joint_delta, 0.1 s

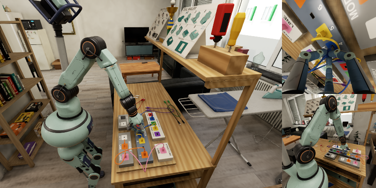R joints 21 31 122 -130 -6 -6, 459 -166 905, 32 -7 -95, -41 89 -20, 9, tips 0 -15 145, 6 3 142, -13 8 145. Torso joints 315. Base. Camera 351 -819 1580, 14 85 -50, 99 -16 0

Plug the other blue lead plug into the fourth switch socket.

R500506500547504453491t500505498i500500500m508495497 B500500500
